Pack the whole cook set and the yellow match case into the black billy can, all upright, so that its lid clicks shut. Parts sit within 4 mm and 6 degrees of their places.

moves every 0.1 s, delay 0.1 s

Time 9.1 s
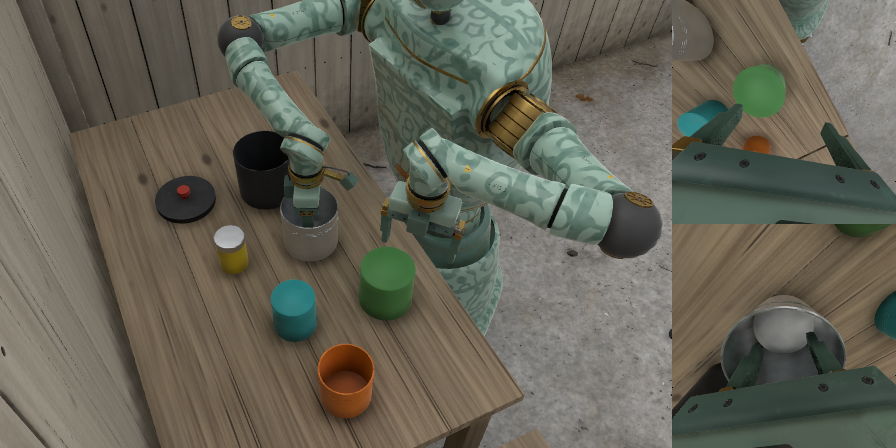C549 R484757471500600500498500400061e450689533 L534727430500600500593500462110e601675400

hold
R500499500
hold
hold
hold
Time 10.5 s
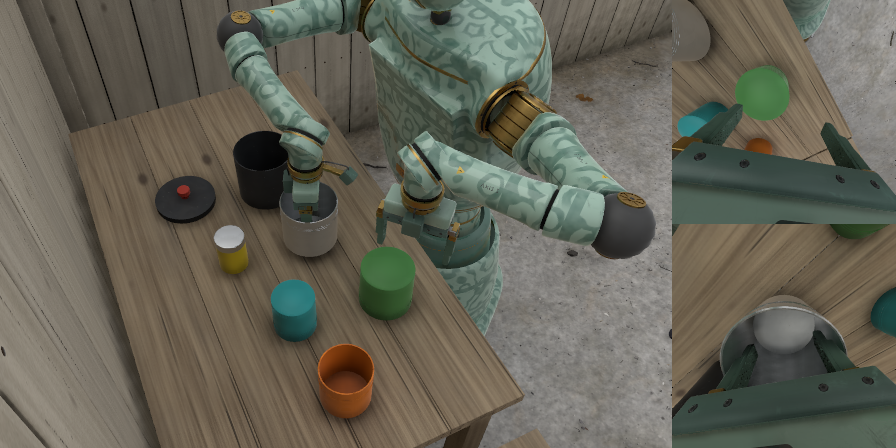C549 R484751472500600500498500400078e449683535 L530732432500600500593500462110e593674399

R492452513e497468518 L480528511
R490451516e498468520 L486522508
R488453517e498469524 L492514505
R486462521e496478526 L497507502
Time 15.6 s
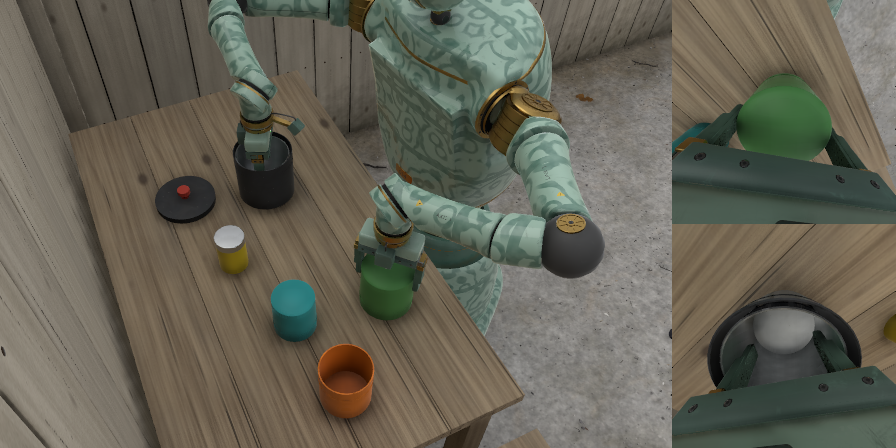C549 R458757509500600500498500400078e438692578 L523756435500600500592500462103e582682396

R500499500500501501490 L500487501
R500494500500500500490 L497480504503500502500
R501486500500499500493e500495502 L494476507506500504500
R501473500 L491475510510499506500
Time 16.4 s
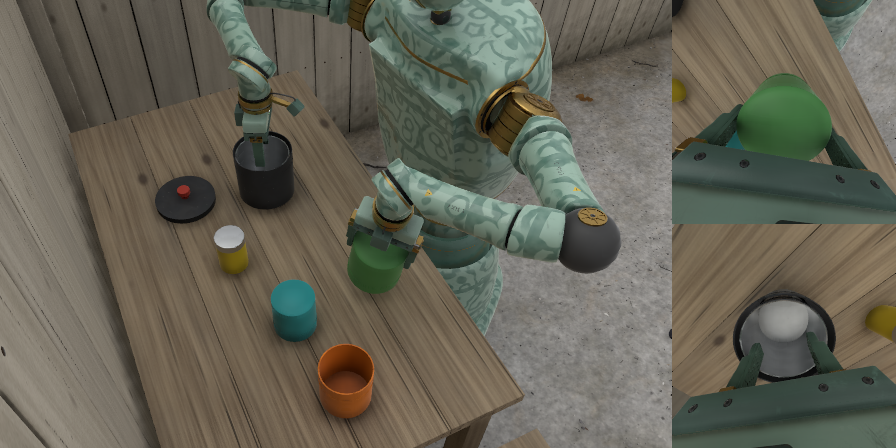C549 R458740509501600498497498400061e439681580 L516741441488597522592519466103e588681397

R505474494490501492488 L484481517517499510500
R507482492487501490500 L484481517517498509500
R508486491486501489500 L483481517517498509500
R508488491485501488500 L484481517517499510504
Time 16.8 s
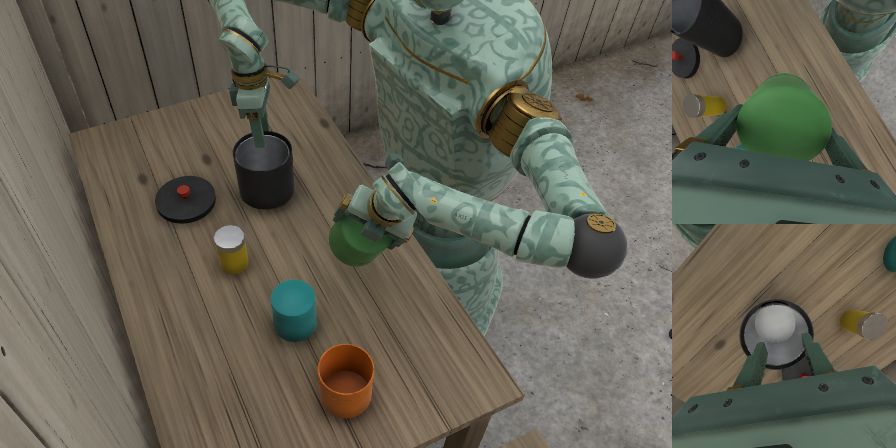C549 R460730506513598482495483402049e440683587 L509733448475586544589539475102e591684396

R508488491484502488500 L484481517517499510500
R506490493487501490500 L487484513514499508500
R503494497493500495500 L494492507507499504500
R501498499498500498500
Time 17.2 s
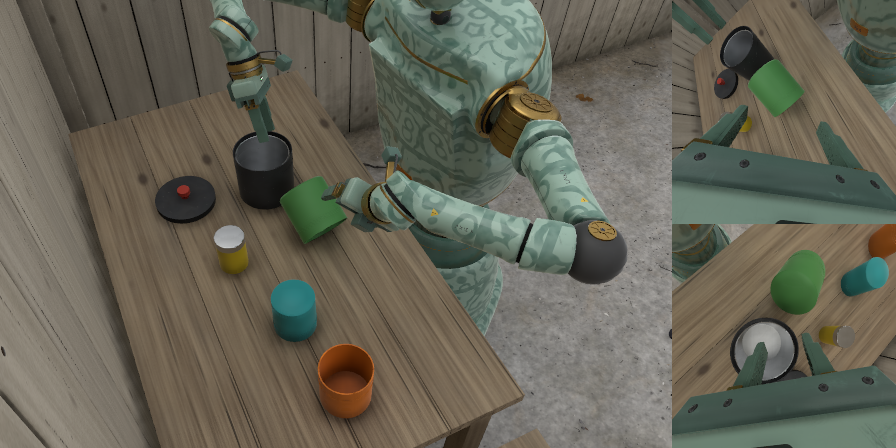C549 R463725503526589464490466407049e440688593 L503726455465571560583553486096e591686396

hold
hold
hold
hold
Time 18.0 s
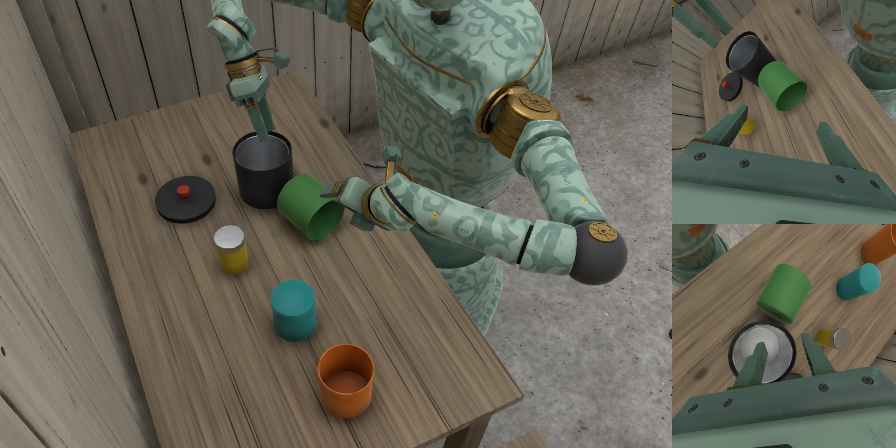C549 R463725503527589463489465407049e440688593 L503726455464571561583554487096e592686396

L500499500500500500513
hold
hold
hold
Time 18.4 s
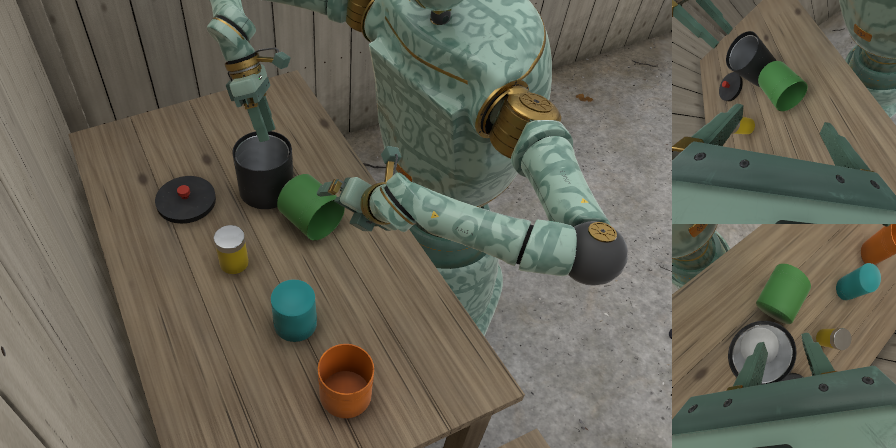C549 R463725503527589463489465407049e440688593 L503726455464571561583554487109e591686396

hold
L500500502501499500500
L500501503502497499500
L499504505505494497500
L497506508508492495500
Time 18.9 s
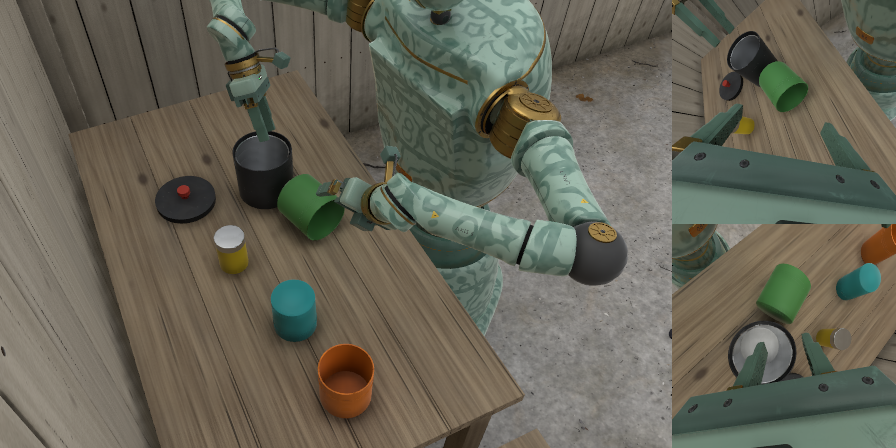C549 R463725503527589463489465407049e440688593 L503727456463570561585552492109e592687396

L496508510510489493500
L495509511511487492500
L495509512512486492500
L495509512512486493500
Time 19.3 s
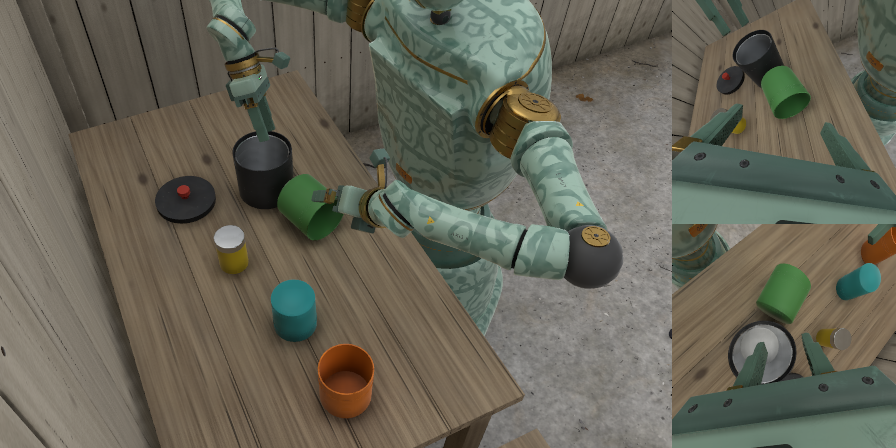C549 R463725503527589463489465407049e440688593 L501730460459564565590542515109e590689396

L495509512512486493500
L495509512512486492500
L495509512512486492500
L495509512512486492500
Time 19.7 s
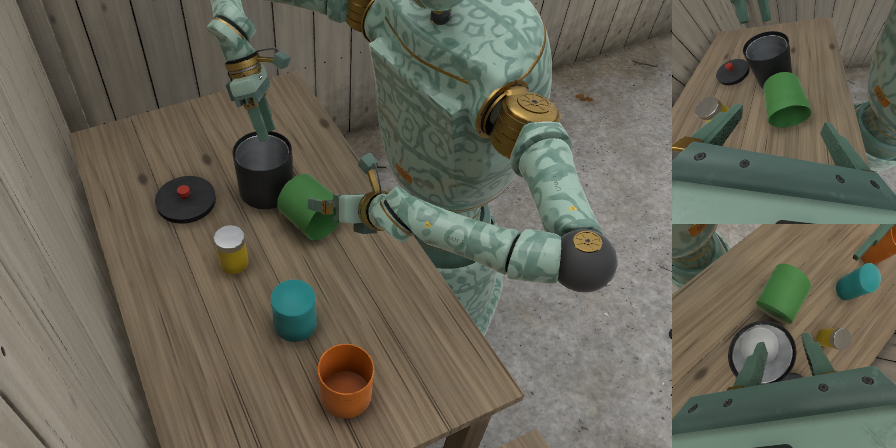C549 R463725503527589464489465407049e440688593 L498734465453558567588527540109e588691396

L495510511512486493500
L495510511512487493500
L495513510511488493500e488497500
L495518509510489493500e485497500
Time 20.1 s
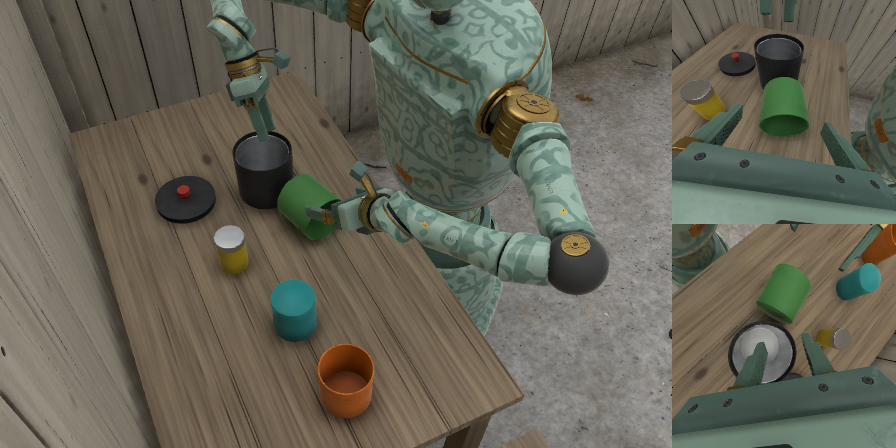C549 R463725503527589464489465407049e440688593 L496738469447552566581511557109e586691395

L497523506507491495500e487502500
L499528504504494497500e488507500
L500525502e490507500
L500519500e493507500
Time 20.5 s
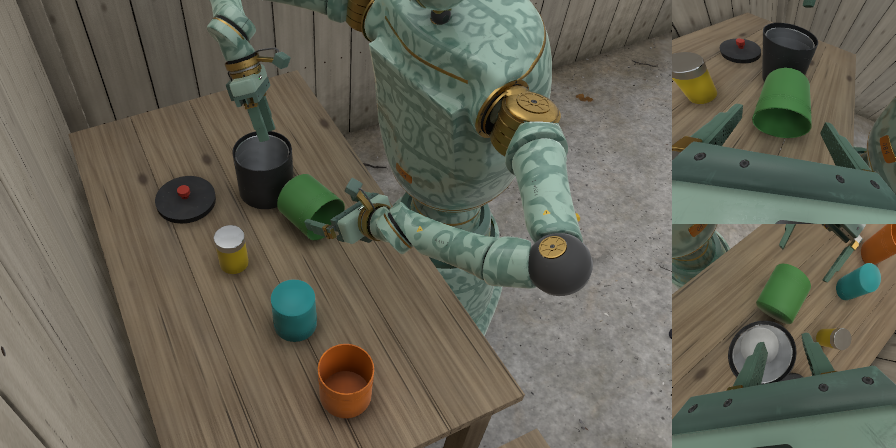C549 R463725503527589464489465407049e440688593 L495750472442550565575500566109e579693395

L500510499500500500500e497504500
L500503499e500502500
hold
hold
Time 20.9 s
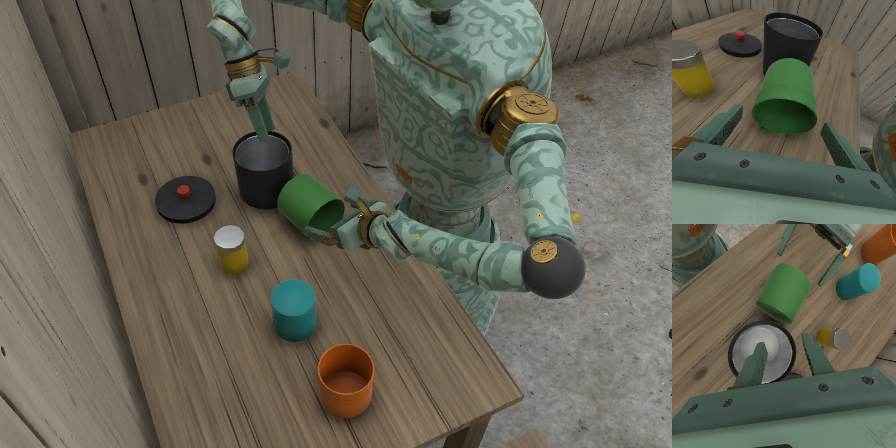C549 R463725503527589463489465407049e440688593 L495753472442550565575500566109e579694395

hold
L500499501
L500499503
L499500506
L497502508500501500500e490503501
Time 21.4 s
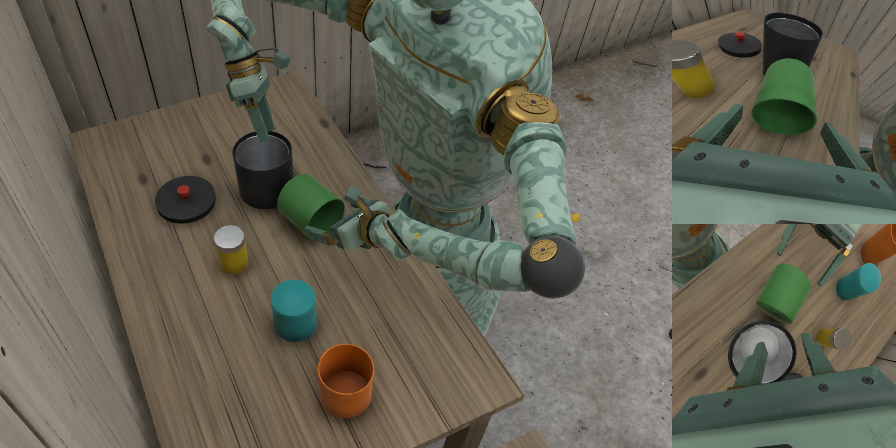C549 R463725503527589463489465407049e440688593 L495753472442550565575500566109e577693396

L494504510e494519501
L493506512e502540502
L492507512e509557506
L492508510500500500500e513567513
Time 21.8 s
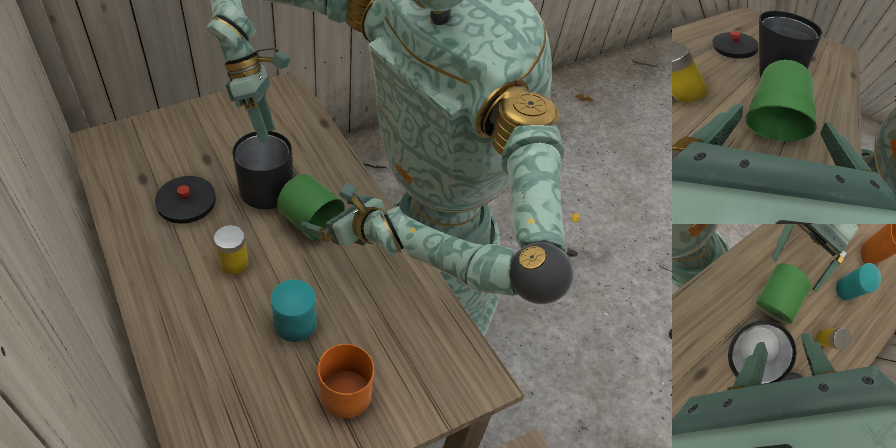C549 R463725503527589463489465407049e440688593 L492754476443550565575500566109e575701396

L492508510e512568520
L492507510e509565526
L491507510500500501500e505559529
L491507510e501550530
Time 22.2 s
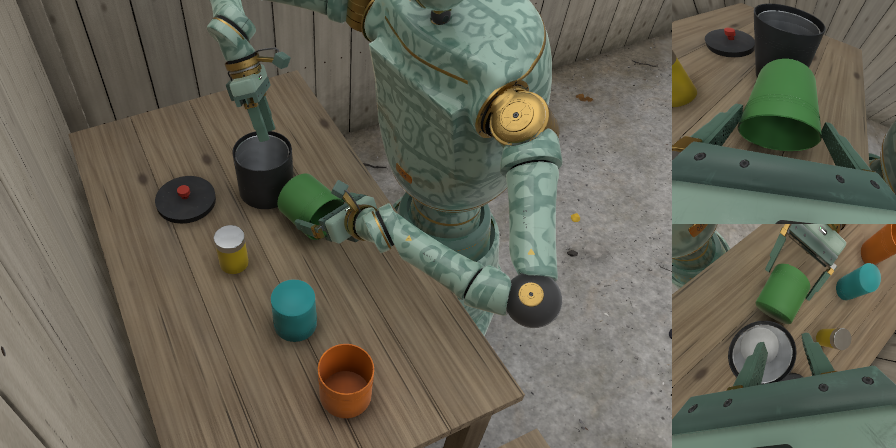C549 R463725503527589463489465407049e440688593 L489757481443550566576500566109e580728403

L491507510e498538527
L492507510e496529524
L494505508e496518516
L497503505e497510509
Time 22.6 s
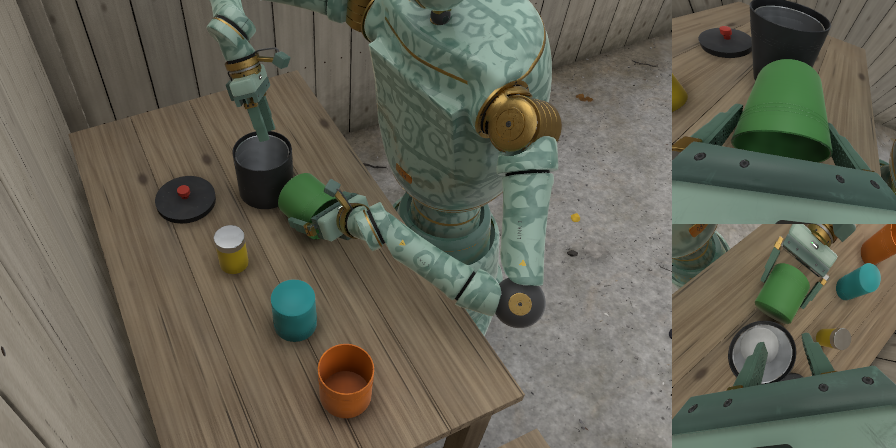C549 R463725503527589463489465407049e440688593 L485761485443550566575500566109e579747416

L498501502
hold
hold
L501499501500500500484
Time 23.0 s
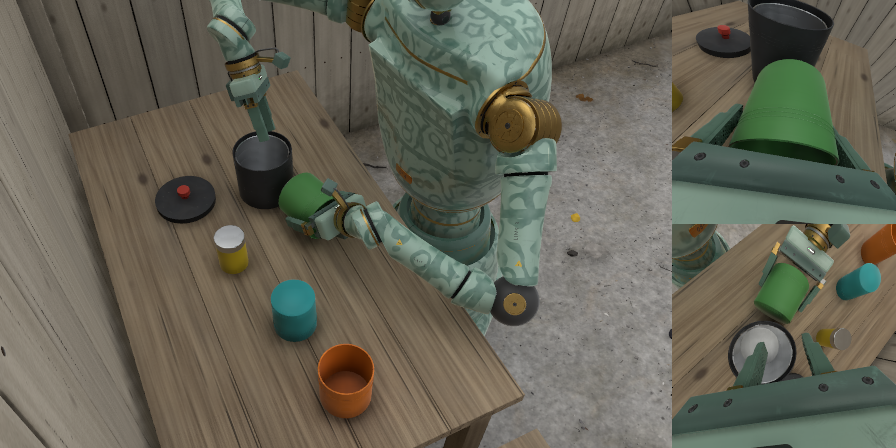C549 R463725503527589463489465407049e440688593 L484762486443549565575500566109e578748417

hold
hold
hold
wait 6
L502497497498501500500
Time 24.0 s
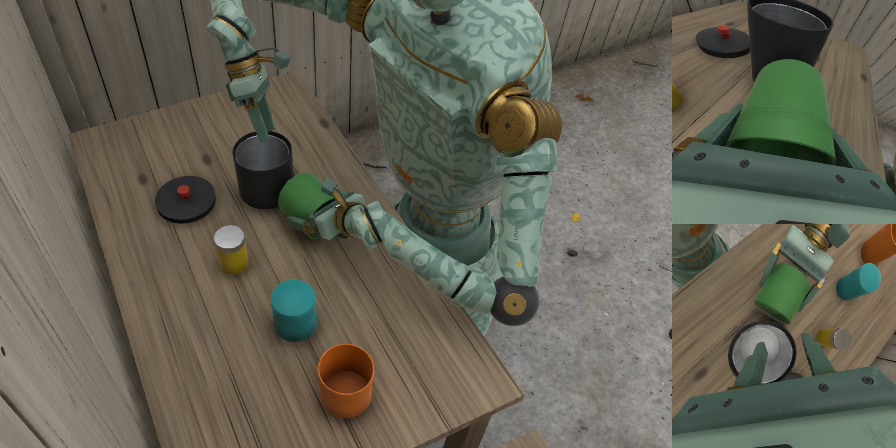C549 R463725503527589463489465407049e440688593 L484762486443550565575500566105e578748417

L503494494496503500500
L505489490493506501500
L506486486489508502500
L507485485487510502500
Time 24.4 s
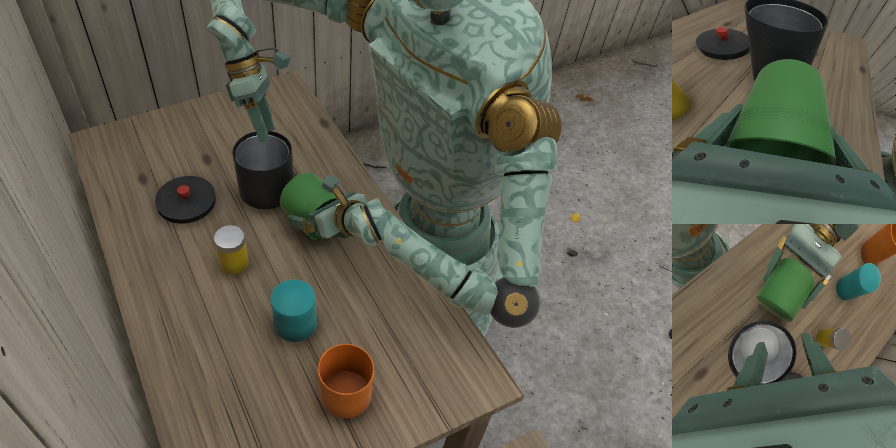C549 R463725503527589463489465407049e440688593 L486758482447555564580507560105e577742412

L506487486485511502500
L504491489485512502500
L502495492485512502500
L501497494485511502500
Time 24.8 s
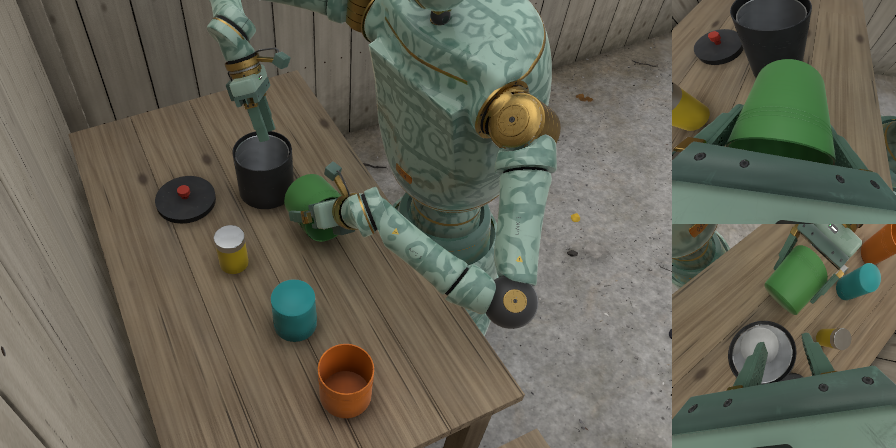C549 R463725503527589463489465407049e440688593 L488754477454566560587520545105e573736408

L501498494484511502500
L501498495484512502500
L500498494484512502500
L500498494484512502500
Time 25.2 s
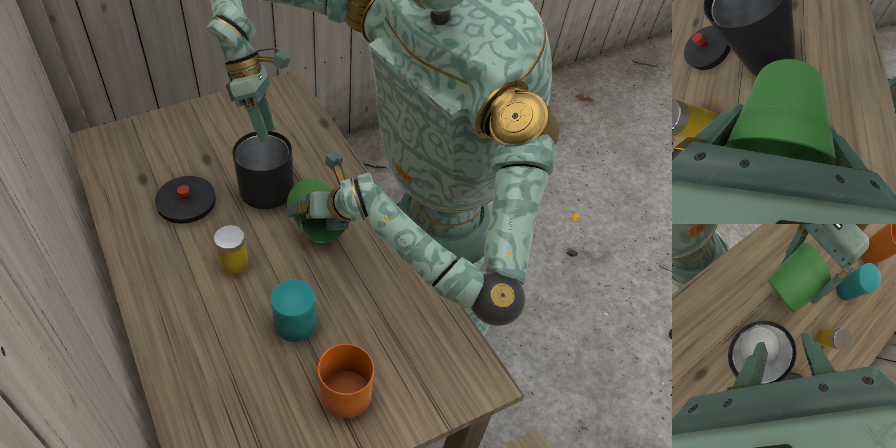C549 R463725503527589464489465407049e440688593 L488753474462579549593532520105e565729406

L501497494485512502500
L501497493485511502500
L501498493485511502500
L500498494485512502500
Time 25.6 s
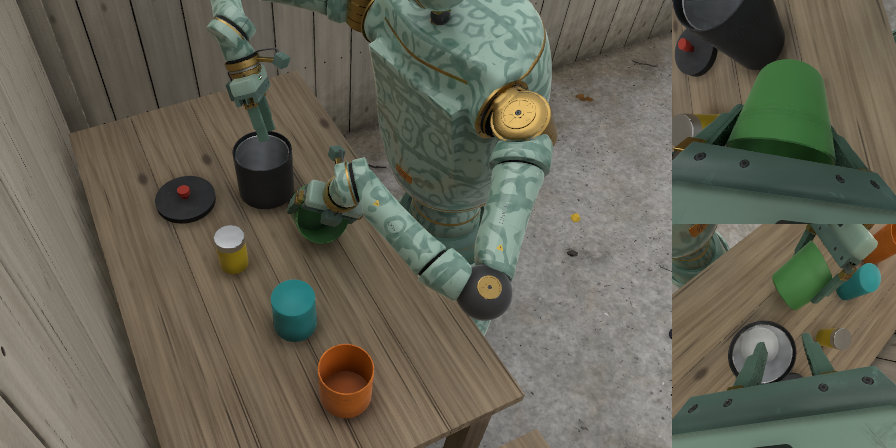C549 R463725503527589464489465407049e440688593 L488753472467587536593536497105e558723405

L500498494484512502500
L500498493484511502500
L500499494485511502500
L500500493485511502500
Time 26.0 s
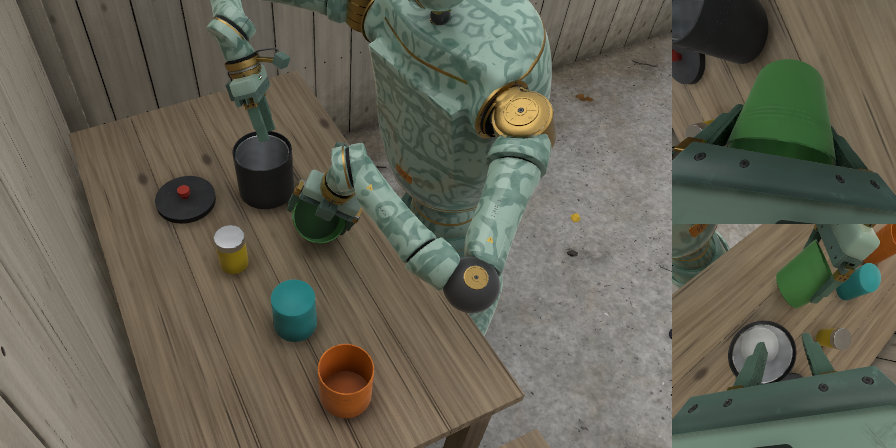C549 R463725503527589464489465407049e440688593 L488752469469592523590536476105e554719405

L500500493485512502500
L499500493485512502500
L499501494485511502500e489495504
L499501494484511502500e489496505
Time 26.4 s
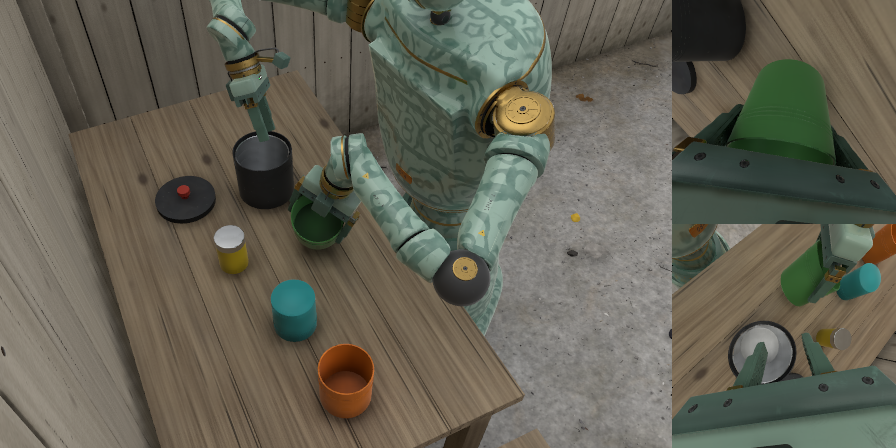C549 R463725503527589464489465407049e440688593 L487753466469595506582530451105e548715406

L500501493484511502500
L500502493485512502500
L499503493485512502500
L498502494485511502500
